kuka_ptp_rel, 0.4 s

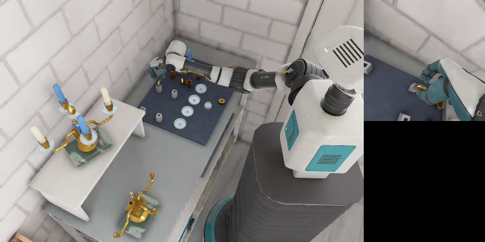R joints 28 35 69 24 -67 20, 538 -536 118, -1 9 -100, 86 -50 -6, 22, tips 15 29 124, 24 65 125, 6 65 126, -10 40 66, -21 39 60. Torso joints 458. Base. Camera 381 536 1272, 2 -58 -82, -100 -3 -1

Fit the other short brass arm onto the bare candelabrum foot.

PTP_REL {A1 -1.33, A2 1.87, A3 -1.30, A4 3.43, A5 5.10, A6 -6.50}
